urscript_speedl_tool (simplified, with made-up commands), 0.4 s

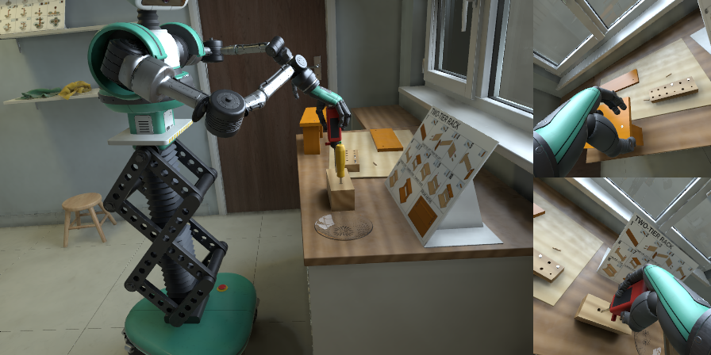R 183 318 1250, 2 100 2, 99 -2 -17, 24, tips -3 28 121, 21 57 123, 6 77 125, -13 80 121, -27 72 109. L 131 270 1590, 0 100 1, -98 1 -18, 52, tips 15 -13 124, 24 -81 125, 6 -80 125, -10 -40 66, -21 -39 60. Base. Camera 1291, -3 36 93, 100 9 0

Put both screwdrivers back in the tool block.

right: speedl(in_tool([0.011, 0.012, 0.003, 0.00, 0.00, 0.00]), a=5)
right: rq_move(232)
right: set_thumb([0.000, 0.000, 0.000])
right: set_index([0.000, 0.000, 0.000])
right: set_middle([0.000, 0.000, 0.000])
right: set_ring([0.000, 0.000, 0.000])
right: set_little([0.000, 0.000, 0.000])
left: speedl(in_tool([0.000, 0.000, 0.000, 0.00, 0.00, 0.00]), a=5)
left: rq_move(116)
left: set_thumb([0.000, 0.000, 0.000])
left: set_index([0.000, 0.000, 0.000])
left: set_middle([0.000, 0.000, 0.000])
left: set_ring([0.000, 0.000, 0.000])
left: set_little([0.000, 0.000, 0.000])
set_base([0.000, 0.000, 0.000])
